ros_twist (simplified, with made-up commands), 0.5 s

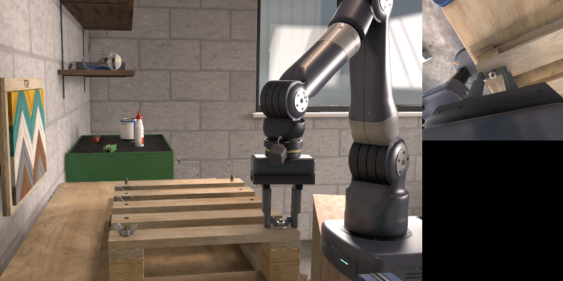R 363 206 145, 0 0 -100, 99 -13 0, 40. Base. Camera 634 1035 403, -16 -98 -13, -99 17 1

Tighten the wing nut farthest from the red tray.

twist: {linear: {x: 0.001, y: 0.001, z: 0.000}, angular: {x: 0.01, y: 0.00, z: -0.91}}
gripper: {position: 0.028}
cmd_vel: {linear: {x: 0.000, y: 0.000}, angular: {z: 0.000}}
